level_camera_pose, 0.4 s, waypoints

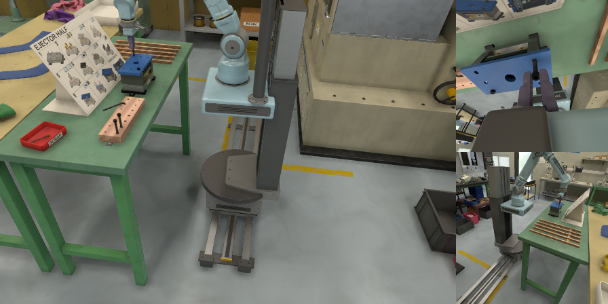R -411 612 1495, -1 100 1, 13 -1 99, 11. Base. Camera 1597, 3 63 78, 100 -4 0
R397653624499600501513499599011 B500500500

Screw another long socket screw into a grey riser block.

R397660623500600501513499599007
